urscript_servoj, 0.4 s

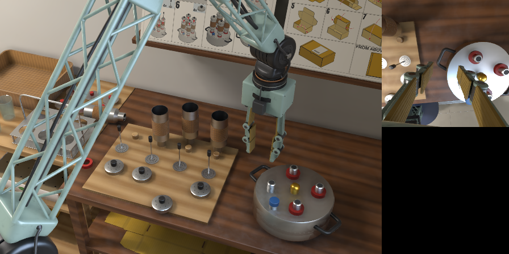R joints 30 33 108 -1 39 -17, 658 -372 185, 1 -1 -100, -22 -97 1, 62. Torso joints 72. Camera -392 -537 1145, 72 26 -64, 34 -94 0
servoj([0.5304, 0.5790, 1.8777, -0.0150, 0.6728, -0.2937])
rq_move(165)
set_torso([0.072])

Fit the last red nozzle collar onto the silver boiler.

servoj([0.4123, 0.5269, 2.0039, -0.0016, 0.6163, -0.0406])
rq_move(162)
